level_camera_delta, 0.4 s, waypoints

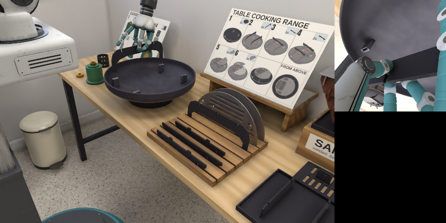R -129 374 1151, -24 93 -28, 67 -5 -74, 2, tips 0 -8 146, 93 -31 144, 6 8 146, -6 8 146, -93 -31 144. Base. Camera 568, 1 53 85, 100 -1 0

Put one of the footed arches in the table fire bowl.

R500512501501501500501t501519487i501500500m490486490r512485487l499500500 B500500500
